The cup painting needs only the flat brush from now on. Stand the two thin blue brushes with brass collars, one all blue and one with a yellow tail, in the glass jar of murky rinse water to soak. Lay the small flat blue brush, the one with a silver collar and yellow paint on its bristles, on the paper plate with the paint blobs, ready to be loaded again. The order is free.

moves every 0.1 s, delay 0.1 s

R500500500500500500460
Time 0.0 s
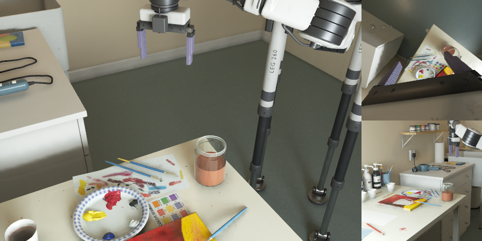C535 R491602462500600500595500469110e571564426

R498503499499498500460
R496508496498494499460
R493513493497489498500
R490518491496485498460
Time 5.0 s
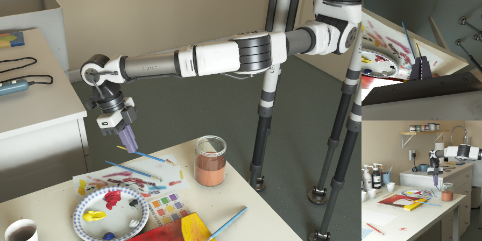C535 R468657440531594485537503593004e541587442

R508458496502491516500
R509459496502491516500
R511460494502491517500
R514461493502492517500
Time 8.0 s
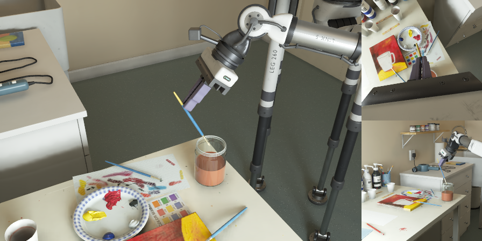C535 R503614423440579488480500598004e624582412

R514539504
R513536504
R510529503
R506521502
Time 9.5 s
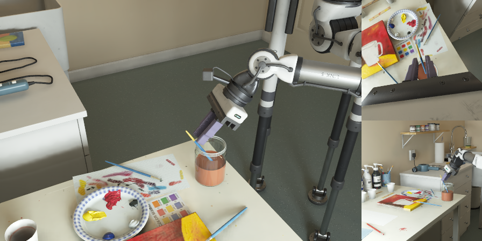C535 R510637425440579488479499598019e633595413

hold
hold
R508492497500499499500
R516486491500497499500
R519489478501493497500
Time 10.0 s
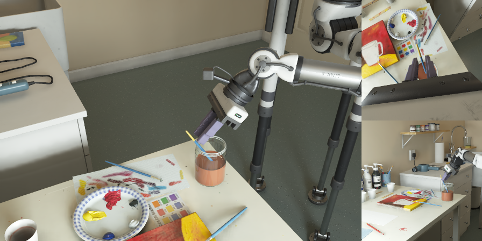C535 R511635424440579487478499598019e634594413

R518499466503488495500
R514508459504485494500
R511514458503485493500
R508519459503485493500
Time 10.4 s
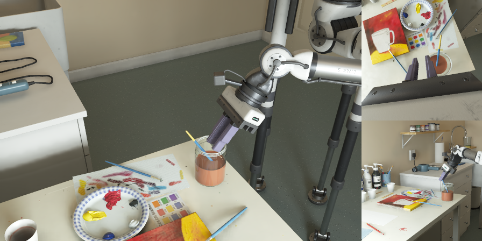C535 R517633414446583482466498594019e639591415

R506522459503484493500
R504525461503484494500
R504528464503485494500
R503530470503486494500
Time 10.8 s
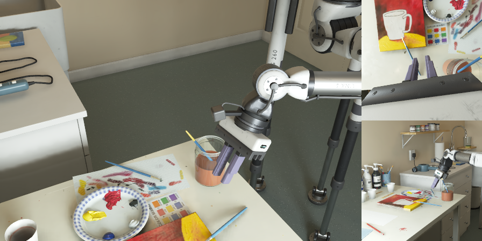C535 R521643394462589475443498582019e634591413

R502529476503487495500
R501526484502491496500
R501521492500495498500
R500511497500497499500
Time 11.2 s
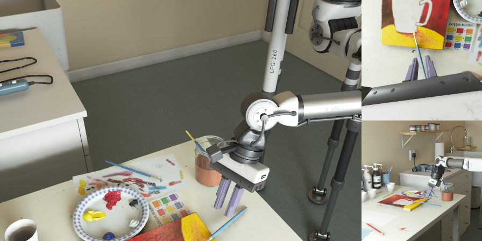C535 R522654384472592474430499571019e627594411

hold
hold
R500500500
R500501500
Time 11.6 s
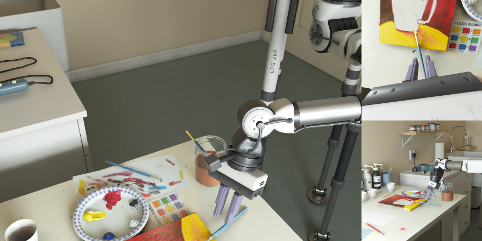C535 R522659383475593473427500569019e626595411

R501508499500501500500
R502514498
R502514498
R501511500
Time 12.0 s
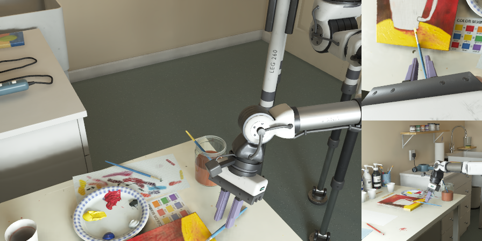C535 R522662382475593473428500569019e626597411

R500508500
R500506500
R500504500
hold
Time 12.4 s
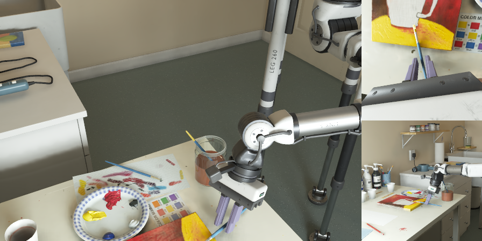C535 R522666382475593473428500569019e626599411

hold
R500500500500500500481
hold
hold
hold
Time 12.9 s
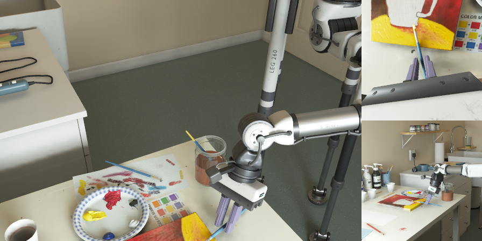C535 R522666382475593473428500569009e626599411

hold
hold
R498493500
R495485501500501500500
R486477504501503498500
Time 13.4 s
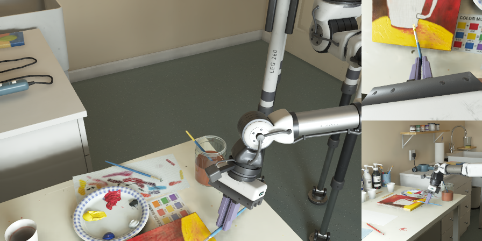C535 R522664382475593473428500569006e626599411

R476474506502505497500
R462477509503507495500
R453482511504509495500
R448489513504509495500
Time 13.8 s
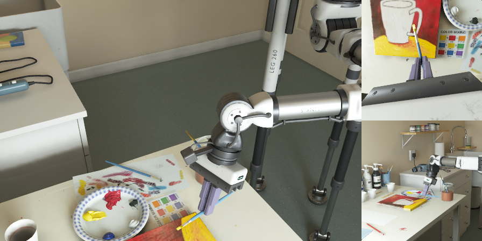C535 R509654385478595479434501575007e615593410

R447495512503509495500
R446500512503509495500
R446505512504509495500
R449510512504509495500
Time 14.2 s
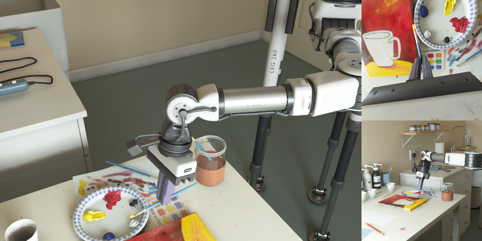C535 R489652390482597486444502583007e589592412

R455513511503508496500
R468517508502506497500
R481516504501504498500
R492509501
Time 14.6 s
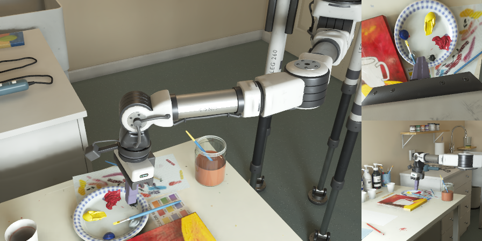C535 R470658395488599493454501589000e565597421

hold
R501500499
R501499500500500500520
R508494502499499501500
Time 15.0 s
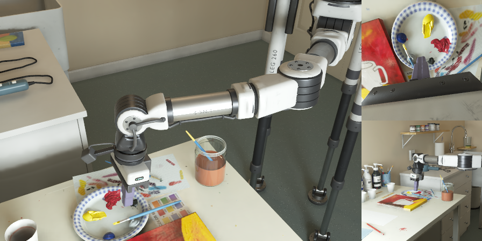C535 R469660395488599493455501589000e563598422

R517489503498498503500
R527486503498496505500
R532488504498495506500
R532497504498496505500
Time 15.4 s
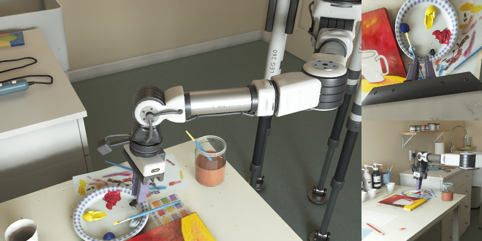C535 R477655397484598490451501587020e573595417

R527507504498496504500
R517515503499497503500
R508517501499499502500
R502512500
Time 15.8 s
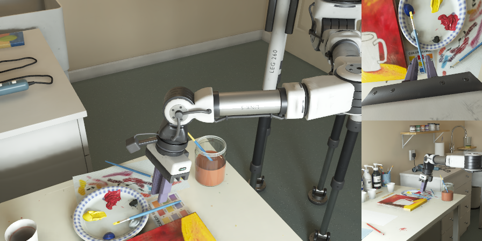C535 R487659398478597486447500585020e589595412

R500504500
hold
hold
R500508499
R501516499
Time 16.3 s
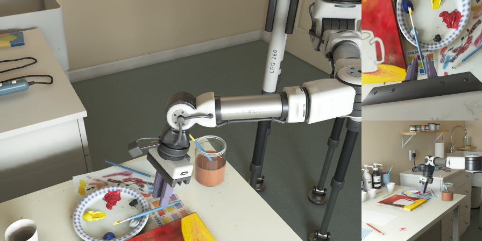C535 R487661398478597486447500585020e590596411

R501517500
R501511500
R500505500
hold
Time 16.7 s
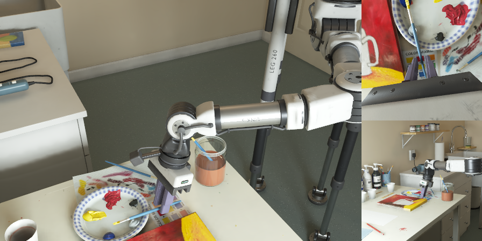C535 R487667398478597486447500585020e590599411

hold
R500499500501500500480
hold
R500500500500500500500
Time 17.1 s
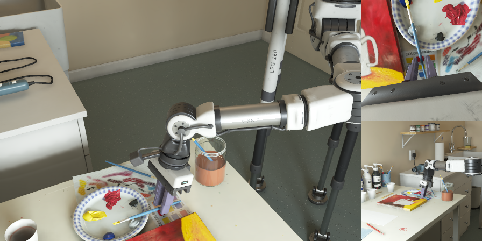C535 R487667398478597487447500585020e590600411

hold
hold
hold
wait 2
R499494500500500499500
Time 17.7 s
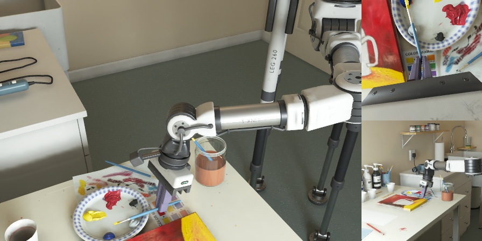C535 R487667398478597487447500585005e590600411

R497488500501501498500
R492485501503502494500
R487486502505503490500
R481488503507504487500
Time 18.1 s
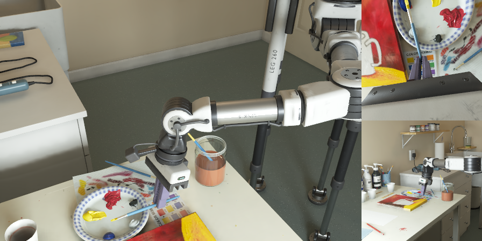C535 R486663398482598489449500586005e586597412

R479490503507504487500
R481494503506504489500
R486498502504503492500
R493500501502501496500
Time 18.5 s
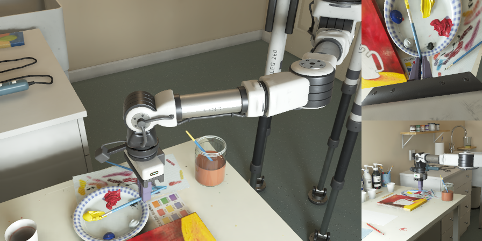C535 R477658399500600499454501589005e566596421

hold
R500500500500500500500
hold
hold
R501509499
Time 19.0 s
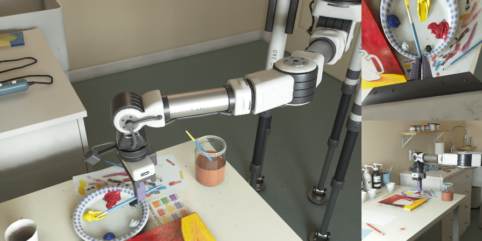C535 R476659400503600501455501589005e560596424

R501517499500501501500
R500516499
R500510500500501500511
R500505500500500500500
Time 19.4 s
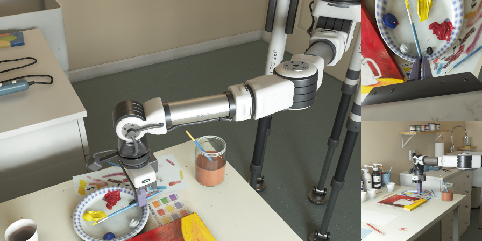C535 R476664399503600501456500590005e561599423

R500502500
hold
hold
hold
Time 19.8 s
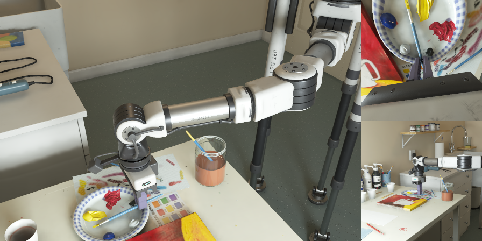C535 R476665399503600501456500590015e561599423

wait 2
R498488504500503500500
R496477508500506499500
R493474514500511498500
R491479520500516497500
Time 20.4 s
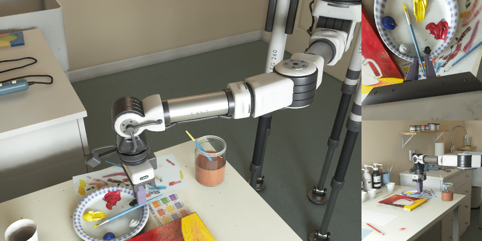C535 R475662400503600501458500591016e560597424

R489483524500518496500
R488487527500519496500
R487491529500519497500
R487495529500518497500
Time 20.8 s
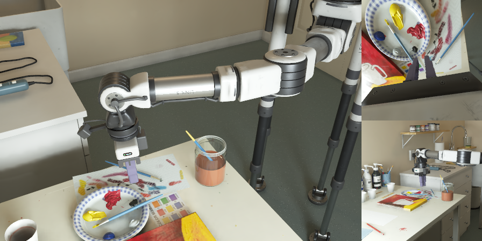C535 R471653409508600500480502598016e555593428

R486499529500518497500
R486502530500519496500
R487505529500519496500
R487509528500518497500
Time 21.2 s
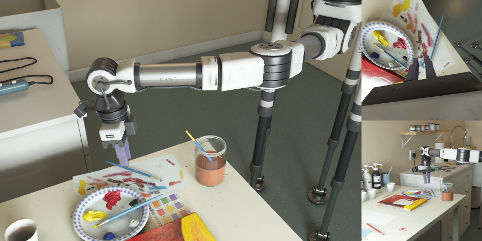C535 R465651424513599496512502599016e547592434

R488513525500518497500
R490517521500517497500
R493518514500513498500
R496518507500508499500
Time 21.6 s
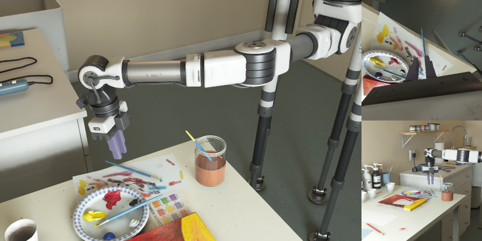C535 R460656435516598492538501592016e541594441

R499511503500504499500
R500504501
hold
hold
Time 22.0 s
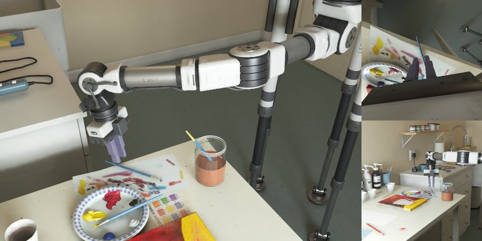C535 R459661437517598491545500589016e539597443

R499509500501499500500
R499517501
R500517501500499500500
R500510500
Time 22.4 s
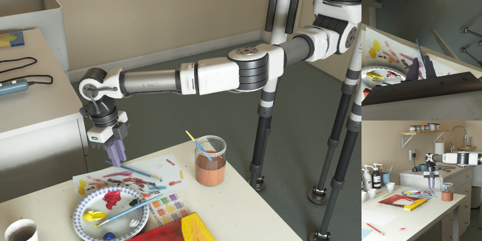C535 R459665437517598492545499589016e539599443

R500504500
hold
R500501500500500500484
hold
R500500500
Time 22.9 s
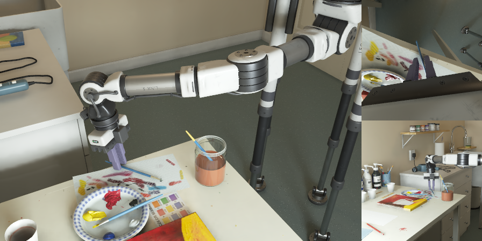C535 R459668437517598492544500590016e539600443

hold
hold
hold
hold
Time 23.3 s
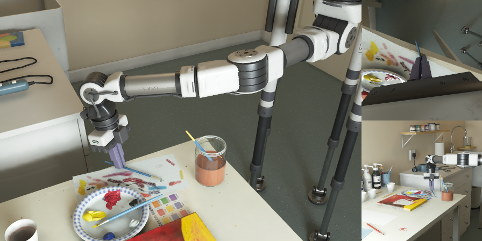C535 R459668437517598492544500590004e539600443

hold
R500492500500499501500
R500482500500499502500
R501470499501497507500
R502461500502494512500
R505454498502492515500
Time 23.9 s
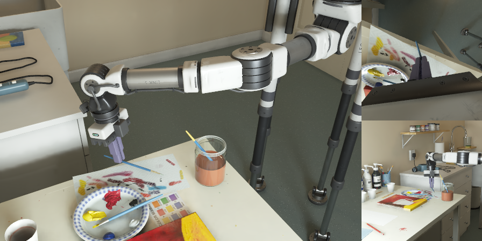C535 R459661437512599492542502591004e542596440

R506450498502492516500
R508450498502491517500
R510451497502491517500
R513451496503492516500
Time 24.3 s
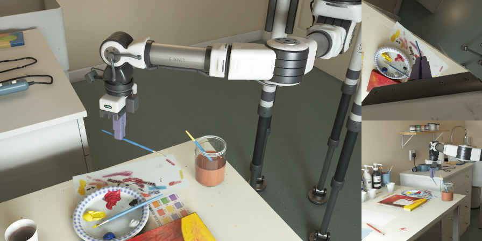C535 R461640436489599495529508595004e557586427

R516452495503492516500e543489480
R519454494502491517500e544490482
R522456492502491517500
R526459491502492517500
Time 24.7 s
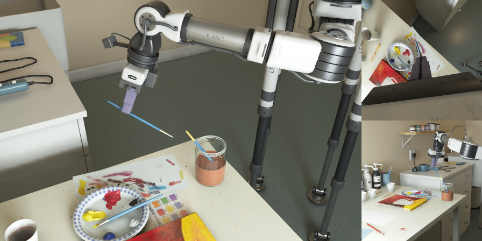C535 R467622434468595496517510598004e576580418

R530462490502492516500
R535467489502492516500
R538472487502492517500
R542482486502492517500
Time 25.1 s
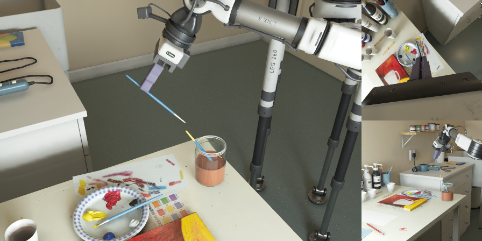C535 R481603429444582492500509600004e599578413

R544493485502492516500
R539508487502492515500e557536502
R530520490502493514500
R517525494502494511500
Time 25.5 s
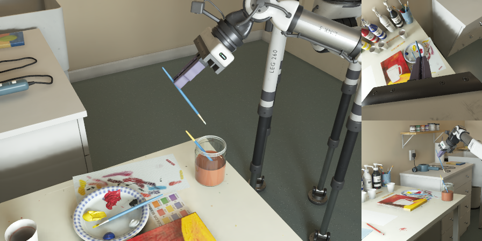C535 R499599423427567487486504599004e625588412

R507521498501496508500
R502512500
hold
hold
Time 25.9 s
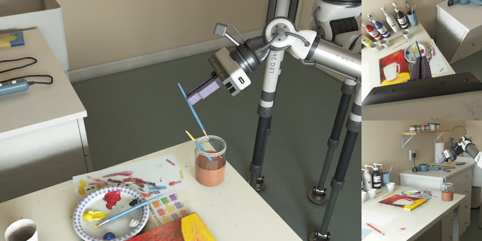C535 R504607422420557483480500598004e635600413

hold
R501512500
R504525500
R509535500
